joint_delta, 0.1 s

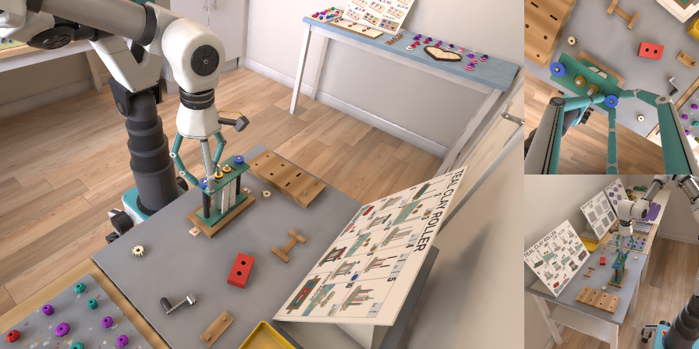R joints 136 40 -128 130 109 -65 163, 466 -144 151, 0 0 -100, 5 -100 0, 29, tips 0 -22 198, 26 8 199, -12 9 199. Torso joints 307. Base. Camera 835 -450 637, -41 60 -69, 76 64 10

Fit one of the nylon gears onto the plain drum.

R524504525489541470483499t500501500i499500500m501500500
